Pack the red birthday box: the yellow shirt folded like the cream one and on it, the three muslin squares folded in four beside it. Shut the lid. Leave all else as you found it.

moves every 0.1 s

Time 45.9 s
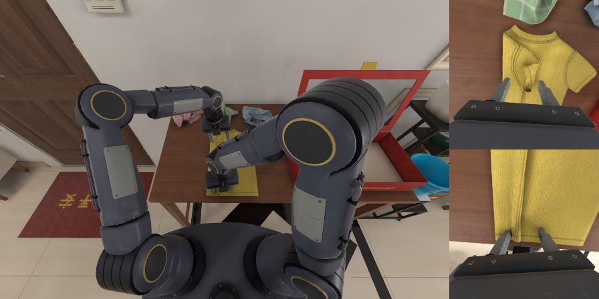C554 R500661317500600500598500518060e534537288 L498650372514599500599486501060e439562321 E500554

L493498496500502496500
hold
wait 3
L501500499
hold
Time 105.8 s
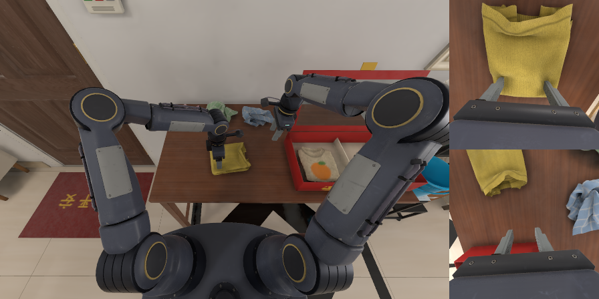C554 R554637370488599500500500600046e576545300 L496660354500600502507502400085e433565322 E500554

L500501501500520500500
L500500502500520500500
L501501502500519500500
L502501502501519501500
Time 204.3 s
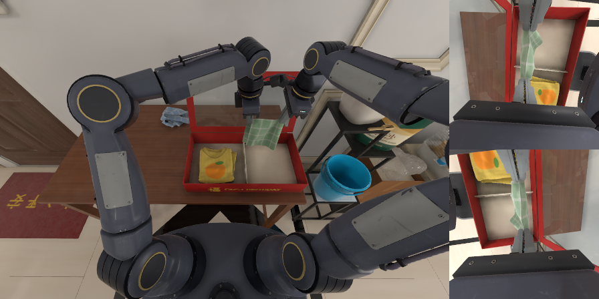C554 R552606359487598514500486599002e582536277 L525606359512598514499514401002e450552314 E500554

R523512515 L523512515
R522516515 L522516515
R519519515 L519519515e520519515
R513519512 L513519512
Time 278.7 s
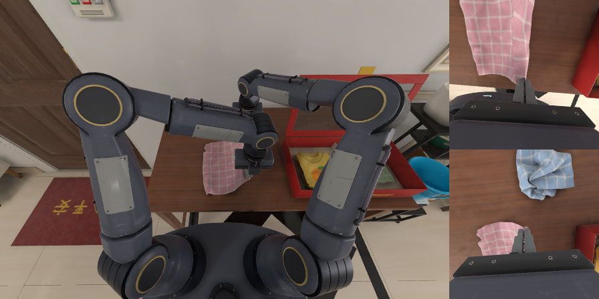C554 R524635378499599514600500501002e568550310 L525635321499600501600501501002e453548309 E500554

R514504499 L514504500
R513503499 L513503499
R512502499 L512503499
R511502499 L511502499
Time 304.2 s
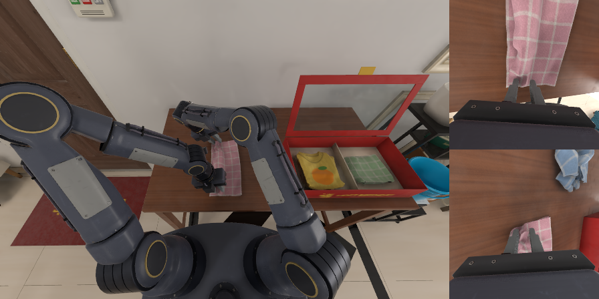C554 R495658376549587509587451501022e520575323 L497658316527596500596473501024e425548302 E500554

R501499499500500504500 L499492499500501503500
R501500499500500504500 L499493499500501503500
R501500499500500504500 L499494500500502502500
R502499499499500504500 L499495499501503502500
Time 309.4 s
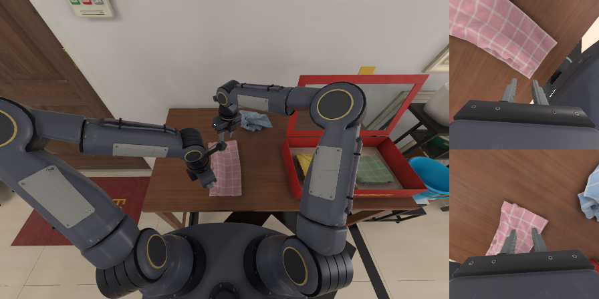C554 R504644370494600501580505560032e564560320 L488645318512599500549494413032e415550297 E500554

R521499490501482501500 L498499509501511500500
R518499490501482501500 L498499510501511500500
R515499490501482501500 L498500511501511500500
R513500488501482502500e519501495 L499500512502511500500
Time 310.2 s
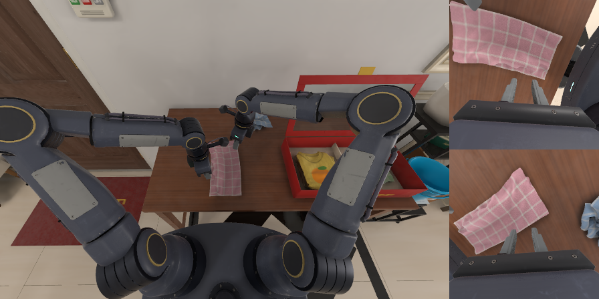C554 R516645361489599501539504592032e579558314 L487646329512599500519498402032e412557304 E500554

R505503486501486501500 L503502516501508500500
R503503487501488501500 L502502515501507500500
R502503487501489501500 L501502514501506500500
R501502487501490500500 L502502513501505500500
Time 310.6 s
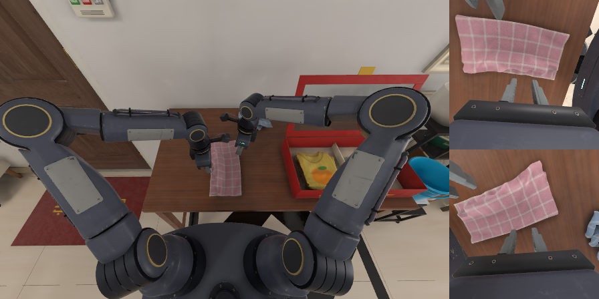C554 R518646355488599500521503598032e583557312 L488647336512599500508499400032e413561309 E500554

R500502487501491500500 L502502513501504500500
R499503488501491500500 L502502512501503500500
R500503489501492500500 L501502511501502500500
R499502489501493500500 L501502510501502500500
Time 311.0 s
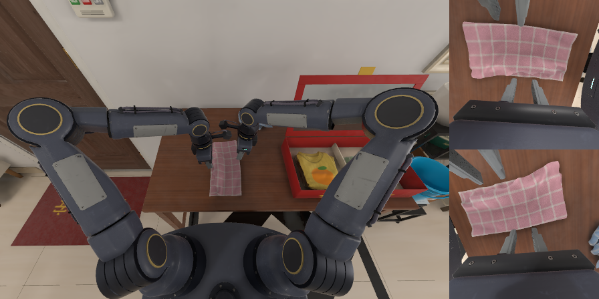C554 R518648350488599500508501600032e584557311 L488648342512599500504500400032e414564312 E500554

R499502488501493500500 L502502510501502500500
R499502490501494500500 L502501509500502500500
R500501494 L501501505500501500500
R500500497500499500500
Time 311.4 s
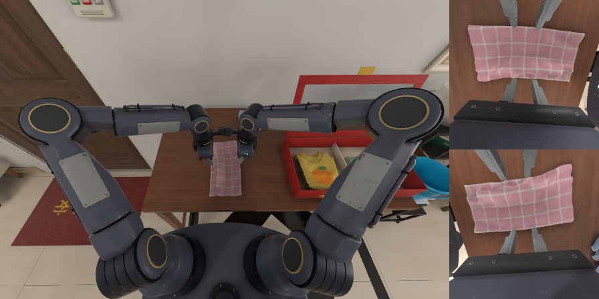C554 R517649347488599500500500600032e585556310 L489649345512599500501500400032e415566314 E500554

hold
hold
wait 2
L499499499
R499500500
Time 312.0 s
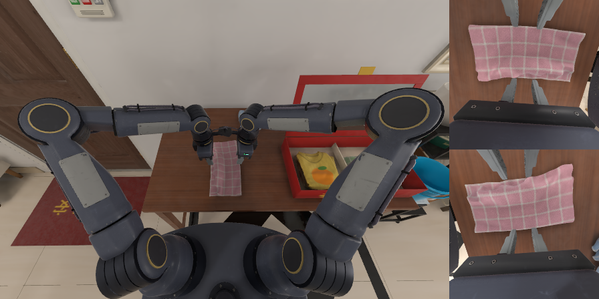C554 R517649347488599500499500600032e585556310 L489649345512599500501500400032e415565314 E500554

hold
L500499499
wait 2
R500502499 L500502499
R500505499 L501506499
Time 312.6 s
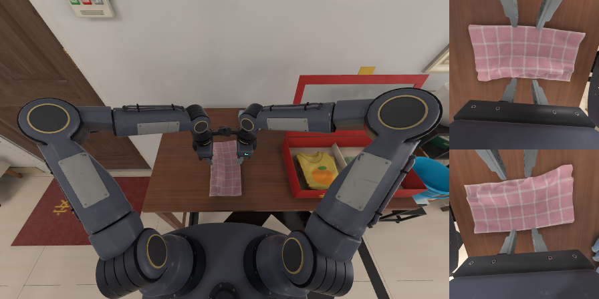C554 R517649347488599500499500600032e584557310 L489649345512599500501500400032e414566314 E500554

R500509499 L501509499
R501511498 L501511499e499509506
R501513498 L502513499
R501515499 L502515499
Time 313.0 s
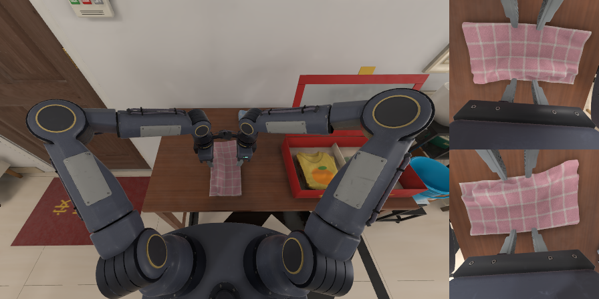C554 R517654347488599500499500600032e584558312 L489654345512599500501500400032e415568316 E500554

R500514499 L501514499
R500512499 L501513499
R500510498 L501510499
R500507498 L501507499
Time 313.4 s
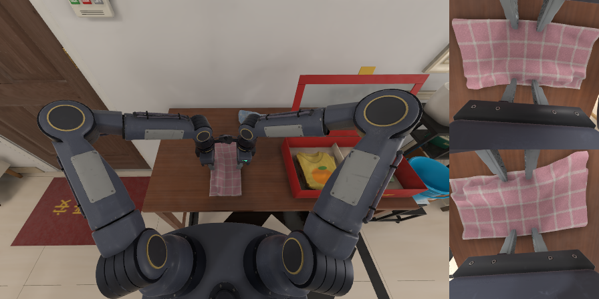C554 R517660346488599500499500600032e583560314 L490660345512599500501500400032e416571319 E500554

R500503499 L500503499
hold
hold
hold
R500500499 L500500499
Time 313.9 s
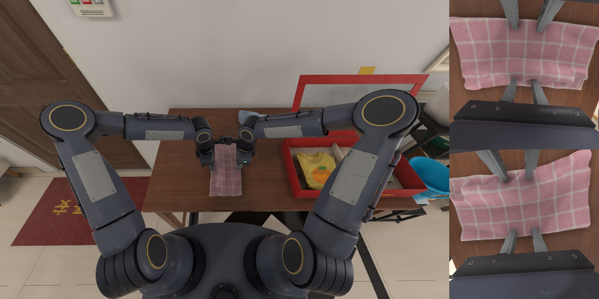C554 R517661346488599500499500600032e583561315 L490661345512599500501500400032e416571319 E500554

R500501499 L500501499
R500502499 L501502499
R500502499 L501502499
R500502499 L500502499
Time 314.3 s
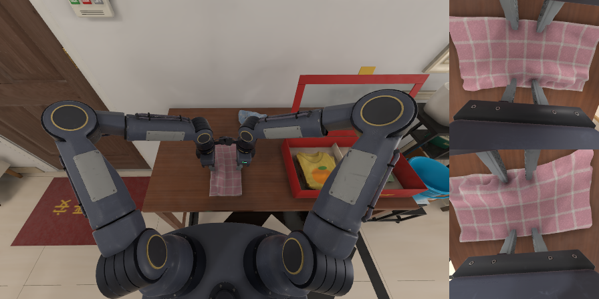C554 R517662346488599500499500600032e583561315 L490662345512599500501500400032e416571319 E500554

R499502499 L500502499
R499502499 L500503499
R499502499 L500503499
R500503500
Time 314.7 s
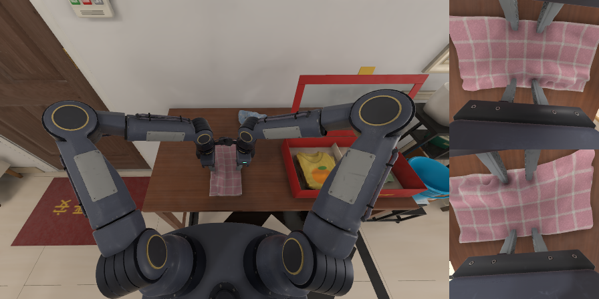C554 R517662347488599500499500600032e583561316 L490662345512599501501501400032e416572320 E500554

hold
hold
hold
R500502499501500500491 L500503499499500499491
L500502499
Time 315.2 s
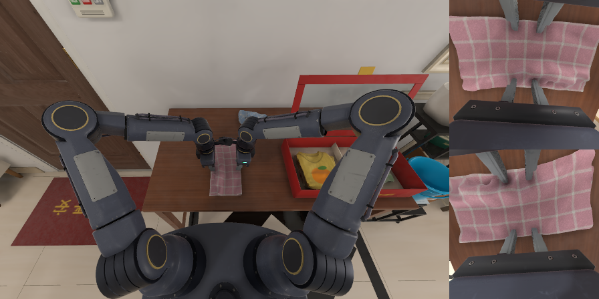C554 R517662347488599500499500600032e582561316 L490662346512599500501500400031e416572320 E500554

hold
L500502499500500500500
L500502499500500500491
R500501500500500501491
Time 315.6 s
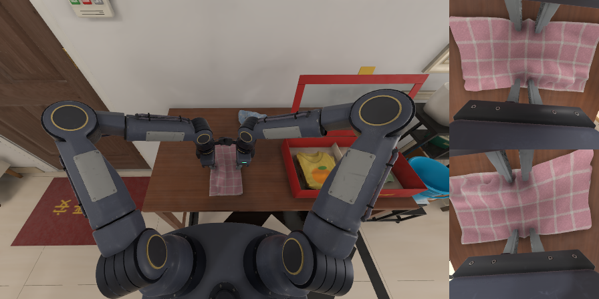C554 R517662346488599500499500600016e582561316 L490662346513599501501501400016e416572320 E500554

L499502498499500500493
R500502500501500500494
R500502499 L499502498499500500497
R500502499500500500497
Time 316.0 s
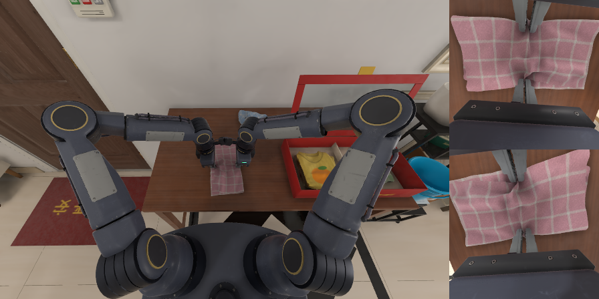C554 R517662346488599500499500600003e582561316 L490662346513599501501500400003e416572320 E500554

L500502499500500500497
R500502499500500500497
hold
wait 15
L500499499
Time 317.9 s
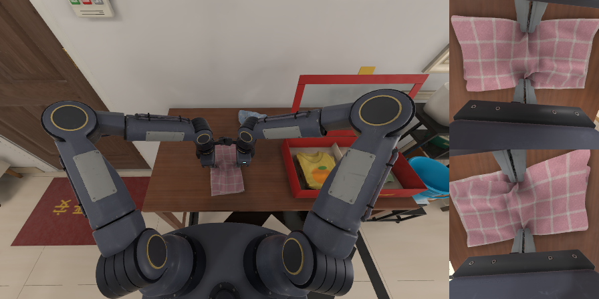C554 R517662346488599500499500600002e582561316 L490662345513599501501501400002e416572320 E500554

L500499499499500501500
L502498499
L504497499
L504498499
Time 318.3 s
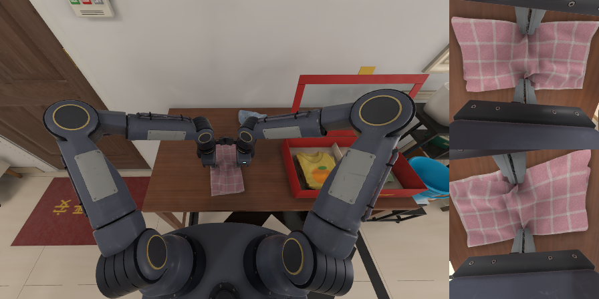C554 R517662346488599500499500600002e582561316 L491661345512599500501500400002e417571320 E500554

L504499499
hold
L501499500
hold
hold
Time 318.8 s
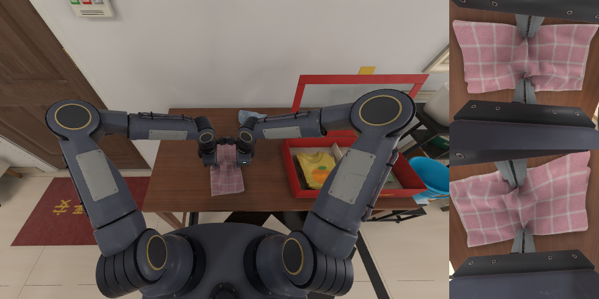C554 R517662346488599500499500600002e582561316 L492661345512599500501500400002e418571320 E500554

L500498499500500500532
L501497499
L501496500
L500495500
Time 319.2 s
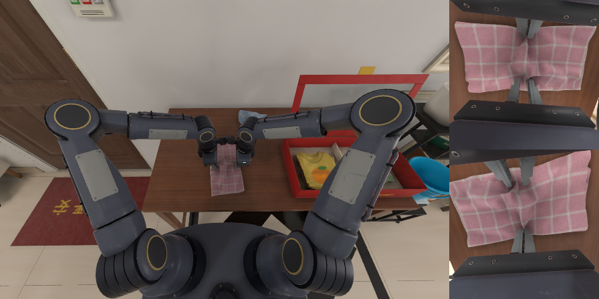C554 R517662346488599500499500600002e582561316 L492660345512599500501500400024e418571320 E500554

L498495499
L497495499
L495497499
L494498499
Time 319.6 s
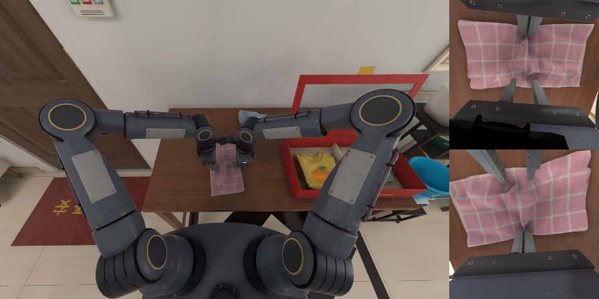C554 R517662346488599500499500600002e582561316 L491658345512599500501500400034e417570319 E500554

L495499499
L495500499
L496500499
L496500499
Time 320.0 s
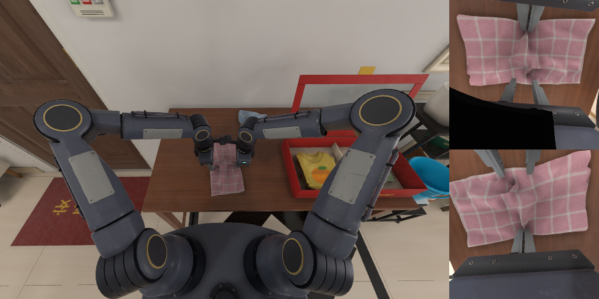C554 R517662346488599500499500600002e582561316 L489658345512599500501500400034e415570318 E500554

hold
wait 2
L500499499500500500519
L500499498
L499499497
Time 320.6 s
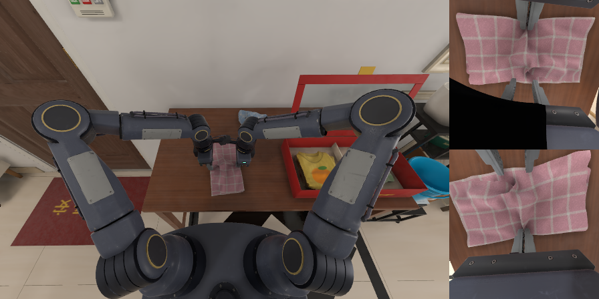C554 R517662346488599500499500600002e582561316 L488658345512599500501500400034e415569317 E500554

L499499496501499499500
L499499496
L499499497
hold
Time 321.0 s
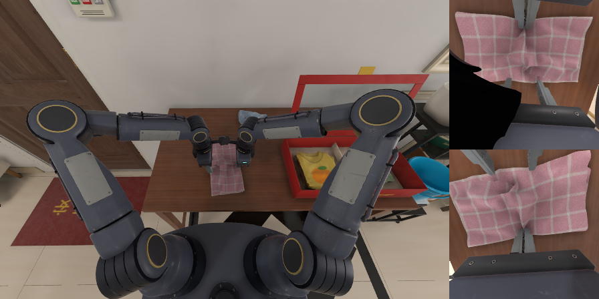C554 R517662346488599500499500600002e582561316 L488658344513599501502500400053e414568316 E500554

hold
L500501499
L500503499500501501500
L500504498
L500504498
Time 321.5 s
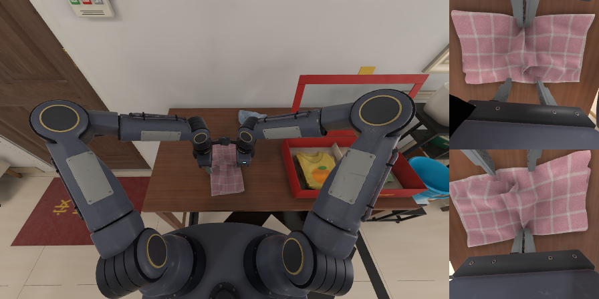C554 R517662346488599500499500600002e582561316 L487660344512599500501500400053e414569317 E500554

L500504498
L500503499
hold
L500500499
hold
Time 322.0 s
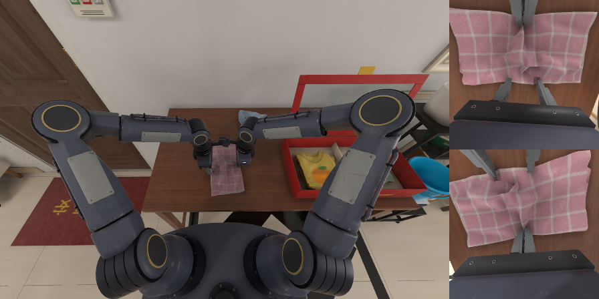C554 R517662346488599500499500600002e582561316 L487661343512599500501500400053e414569317 E500554

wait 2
L500501500
L500502500
L500502499
L500502499
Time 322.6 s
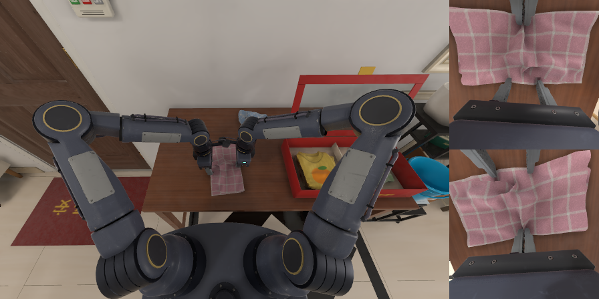C554 R517662346488599500499500600002e582561316 L487662343512599500501500400053e415570317 E500554

L501502499
L501502499
L500502499
L500502499
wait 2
L500502499499500500491
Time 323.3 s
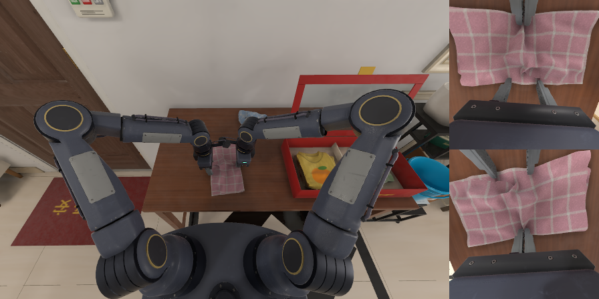C554 R517662347488599500499500600002e582561316 L488662344512599501501501400053e415570318 E500554

L500502500
hold
L500502500
L500502499500500500491
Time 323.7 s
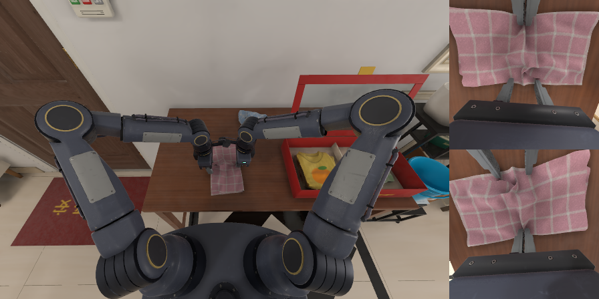C554 R517662346488599500499500600002e582561316 L488662344512599500501500400044e415570318 E500554

L500502500
L500502500499500501491
hold
L500502499499500500491
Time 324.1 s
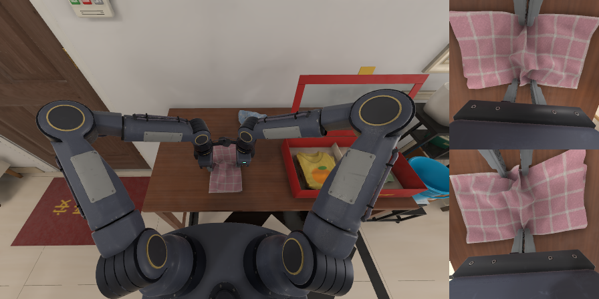C554 R517662346488599500499500600002e582561316 L488662345511599500501500400026e415570318 E500554

hold
L499502499500500500492
L499502500
L500503500500500500496
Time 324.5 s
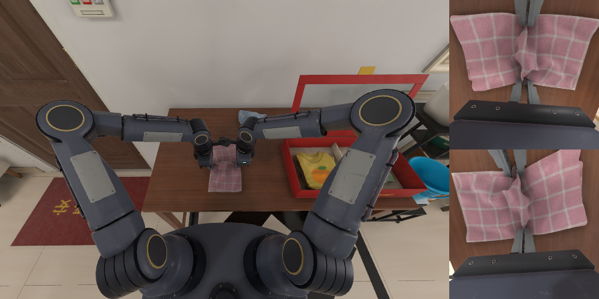C554 R517662347488599500499500600002e582561316 L488662345512599501501501400010e415570318 E500554

hold
L500502498499500500497
hold
hold
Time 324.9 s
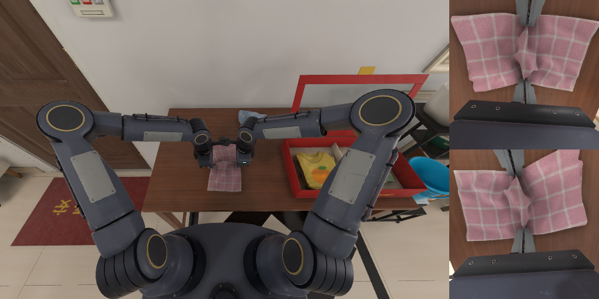C554 R517662346488599500499500600002e582561316 L488662345512599500501500400002e415571318 E500554

hold
R500497499 L500498499
R499493499 L500494499
R499489499500499501500 L501489500
R500487498 L500487500500501500500
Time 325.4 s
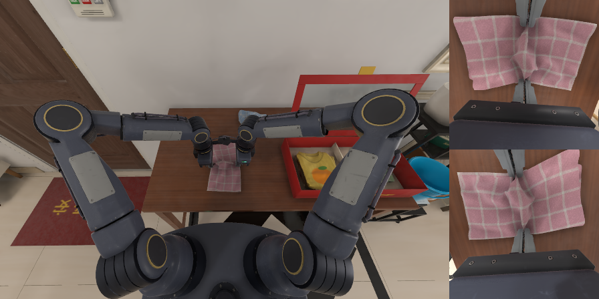C554 R517660346488599500499500600002e583560314 L488660345512599500501500400002e415569317 E500554

R500486499 L500486500
R500484499 L500484499500500500500
R500482499 L500482499
R500480499 L500480499
